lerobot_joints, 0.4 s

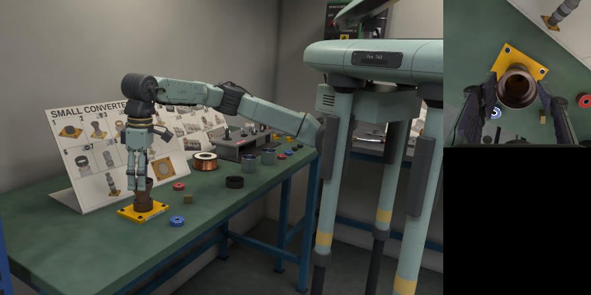R joints -38 107 -85 74 -77 98 -121, 365 586 96, 2 3 -100, 82 -57 0, 59. Torso joints 614. Base. Camera -494 875 449, 81 -51 -28, -53 -85 3
{"j1.pos": -38.4, "j2.pos": 106.5, "j3.pos": -85.3, "j4.pos": 74.0, "j5.pos": -77.0, "j6.pos": 97.8, "j7.pos": -121.1, "grip.pos": 50, "t1.pos": 613.6, "forward.pos": 0.0, "left.pos": 0.0, "turn_left.pos": 0.0}

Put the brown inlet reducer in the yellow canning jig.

{"j1.pos": -37.9, "j2.pos": 105.4, "j3.pos": -86.0, "j4.pos": 75.3, "j5.pos": -77.7, "j6.pos": 96.5, "j7.pos": -120.6, "grip.pos": 42, "t1.pos": 613.6, "forward.pos": -0.1, "left.pos": -0.1, "turn_left.pos": 0.0}
